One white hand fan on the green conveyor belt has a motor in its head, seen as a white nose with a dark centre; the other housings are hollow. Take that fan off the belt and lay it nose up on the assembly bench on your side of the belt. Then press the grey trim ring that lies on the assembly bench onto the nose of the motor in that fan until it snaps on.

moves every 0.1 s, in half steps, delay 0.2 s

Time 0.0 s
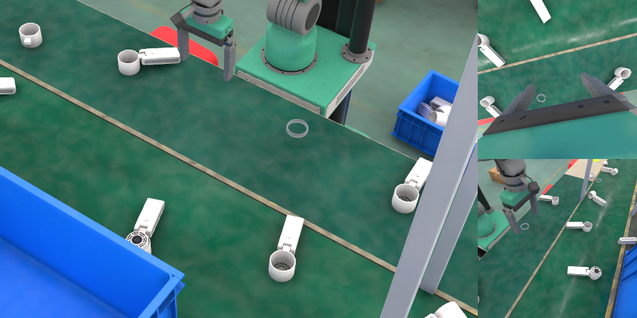C550 R486813586500600500416500554110e535764662

hold
R494508489499498501500
R486518472494496503500
R474532452490494507500
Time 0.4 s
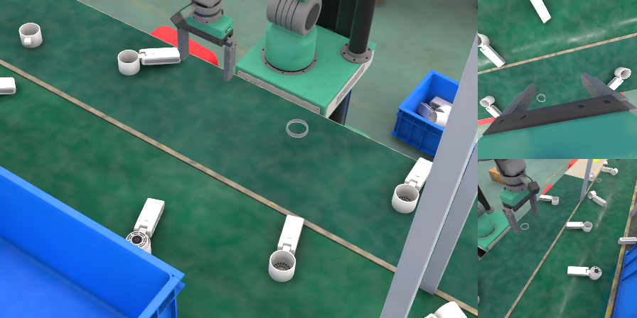C550 R485813586500600500416500554110e535764662

R467544436484490510500
R460552424482488513500
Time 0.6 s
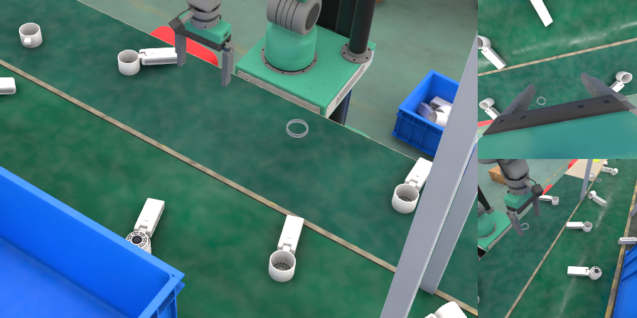C550 R483815582499600497415500553110e534764661

R457556415482488513500
R456556414480488514500
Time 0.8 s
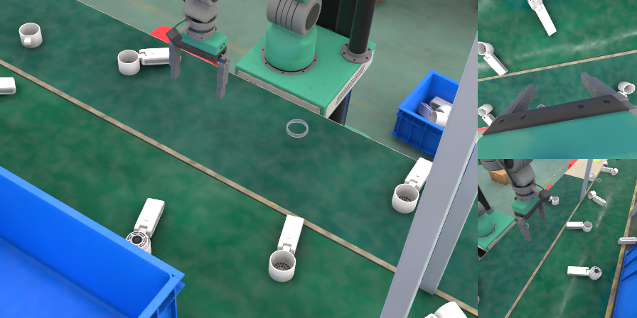C550 R480820575495600492413500549110e533765659

R454556412479488516497
R456556414477486514500
